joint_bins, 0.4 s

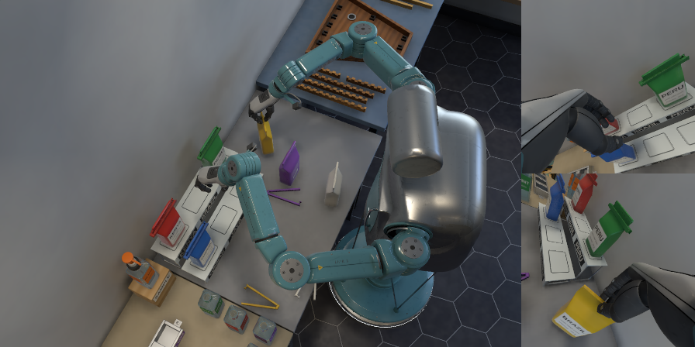R joints 82 56 -75 108 64 -63 32, 541 -228 201, 0 0 -100, 93 37 0, 2, tips 15 37 124, 21 54 126, 4 55 125. L joints 103 26 -74 85 63 -89 56, 600 115 349, -1 -1 -100, -100 -1 1, 28, tips 15 -25 125, 21 -69 126, 4 -68 125. Torso joints 314. Base. Camera 272 676 1641, 14 -43 -89, -98 -20 -6

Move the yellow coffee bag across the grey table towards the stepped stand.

130 110 121 134 102 109 175 1 128 128 128 128 128 128 128 128 128 128 128 128 128 128 128 128 74 128 128 128 128 128 128 128 128 128 128 128 128 128
